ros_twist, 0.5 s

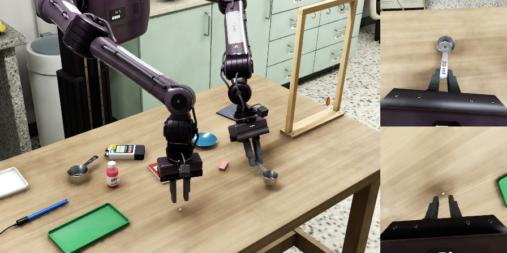R 615 -273 47, 0 0 -100, -57 -82 0, 22. L 667 9 43, 46 -18 -87, -36 -93 0, 16. Base. Camera 1375 -1123 922, -56 66 -50, 76 65 1

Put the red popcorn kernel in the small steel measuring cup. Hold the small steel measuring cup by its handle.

right_twist: {linear: {x: 0.000, y: 0.001, z: -0.001}, angular: {x: 0.00, y: 0.00, z: 0.00}}
right_gripper: {position: 0.022}
left_twist: {linear: {x: 0.005, y: 0.003, z: -0.031}, angular: {x: 0.01, y: 0.00, z: 0.03}}
left_gripper: {position: 0.009}
cmd_vel: {linear: {x: 0.000, y: 0.000}, angular: {z: 0.000}}
